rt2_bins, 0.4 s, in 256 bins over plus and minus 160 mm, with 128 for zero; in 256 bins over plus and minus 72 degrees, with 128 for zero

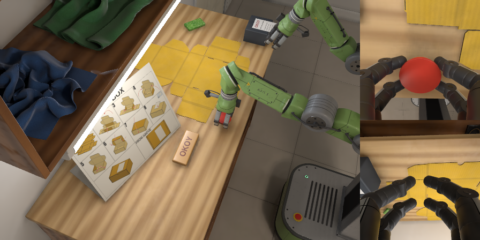R 542 -225 1024, 40 1 -91, 0 100 1, 10, tips 18 -13 146, 18 13 146, -18 13 146, -18 -13 147. L 616 148 899, 0 0 -100, 0 -100 0, 37, tips 18 27 146, 18 -26 145, -18 -26 146, -18 26 146. Base. Camera 472 967 1999, 22 -55 -81, -92 -38 0

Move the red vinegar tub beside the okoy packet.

0 129 128 128 127 128 128 234 128 128 128 128 128 128 128 128 128 128 128 128 127 213 133 128 128 128 177 128 128 128 128 128 128 128 127 130 128 128 128 128 128 128
